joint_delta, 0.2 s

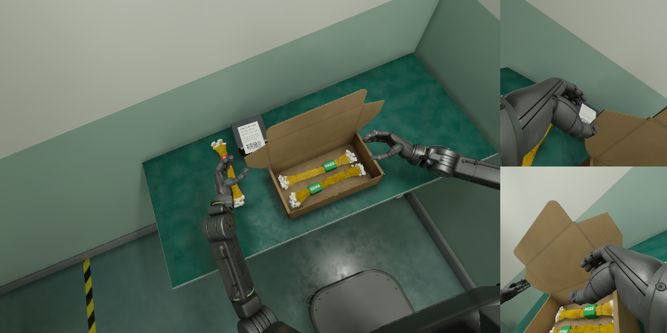R joints 37 60 -60 106 49 10 93, 544 -138 159, 17 98 -11, 98 -16 13, 48, tips 12 9 105, 17 70 106, 3 70 106, -10 70 102, -23 72 92. L joints 24 30 0 98 59 -47 57, 637 254 203, 45 -85 -28, -88 -47 0, 47, tips 13 -10 105, 18 -69 105, 3 -69 105, -11 -70 102, -23 -72 92. Torso joints 686. Base. Camera 258 233 1002, 41 -1 -91, -35 -93 -14

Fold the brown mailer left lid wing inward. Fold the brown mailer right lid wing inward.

R380510661508576426460501t500499500i500500500m500500500r500500500l500500500 L500500500499499500500500t500500500i500501500m500500500r500500500 B500500500
